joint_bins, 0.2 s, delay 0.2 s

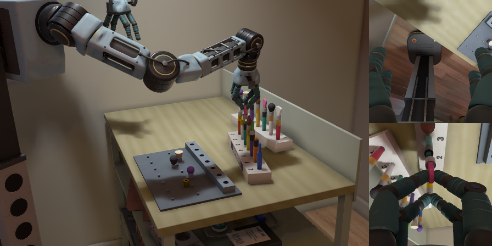R joints 35 47 -2 63 53 -97 -150, 520 -516 178, 17 17 -97, -68 73 1, 0, tips 19 -7 129, 19 9 130, -19 4 130, -19 -5 130. L joints 108 4 -86 84 -73 97 -8, 406 -70 389, 0 0 -100, 0 -100 0, 112, tips 19 66 131, 19 -66 131, -19 -66 131, -19 66 131. Torso joints 792. Base. Camera -635 -1209 610, 72 60 -35, 62 -78 -5

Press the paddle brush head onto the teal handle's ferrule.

128 128 128 128 128 128 128 0 127 128 129 128 128 127 128 128 128 128 128 128 128 128 128 128 128 128 128 255 128 128 128 128 128 128 128 128 128 128 128 128 128 128 128 128
